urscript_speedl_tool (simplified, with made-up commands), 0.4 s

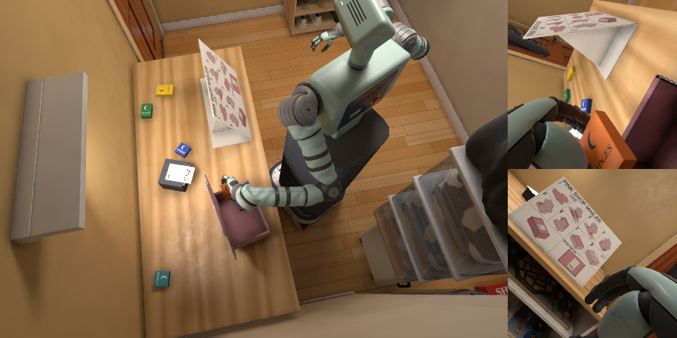R 282 1129 1073, -35 94 -5, -93 -35 -12, 39, tips 13 14 104, 18 65 105, 3 65 105. L -126 1156 376, -36 93 -11, 38 4 -93, 66, tips 13 -3 105, 18 -81 106, 3 -81 105. Base. Camera 1300, -2 93 38, 100 2 0

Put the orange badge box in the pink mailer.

right: speedl(in_tool([0.001, 0.001, 0.000, 0.00, 0.00, 0.00]), a=5)
right: rq_move(131)
right: set_thumb([0.000, 0.000, 0.000])
right: set_index([0.000, 0.000, 0.000])
right: set_middle([0.000, 0.000, 0.000])
left: speedl(in_tool([-0.018, 0.067, 0.028, 0.00, 0.00, -0.01]), a=5)
left: rq_move(95)
left: set_thumb([0.000, 0.000, 0.000])
left: set_index([0.000, 0.000, 0.000])
left: set_middle([0.000, 0.000, 0.000])
set_base([0.000, 0.000, 0.000])
